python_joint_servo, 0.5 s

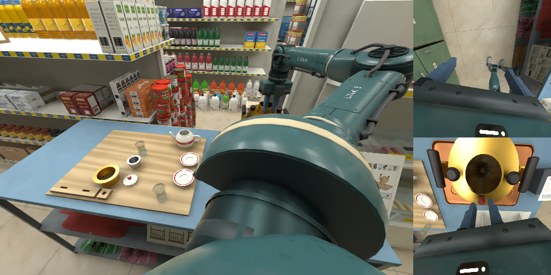R joints 63 123 -75 74 -73 86 9, 105 -733 1068, 0 0 -100, -84 -55 0, 27. L joints -34 126 35 95 118 -84 24, 452 369 1133, 0 0 -100, 0 -100 0, 110. Torso joints 443. Base. Head -63 38. Camera 69 -77 1383, 36 -70 -62, -89 -46 0
right.servo_j([1.094, 2.148, -1.313, 1.295, -1.282, 1.500, 0.161])
right.gripper.move(0.027)
left.servo_j([-0.602, 2.194, 0.617, 1.650, 2.068, -1.459, 0.416])
left.gripper.move(0.110)
torso.move(0.443)
base.move(0.000, 0.000, 0.000)
head.move(-1.098, 0.663)

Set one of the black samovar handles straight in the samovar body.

right.servo_j([1.071, 2.069, -1.131, 1.213, -1.328, 1.563, -0.309])
right.gripper.move(0.079)
left.servo_j([-0.603, 2.196, 0.618, 1.648, 2.068, -1.458, 0.416])
head.move(-1.096, 0.663)
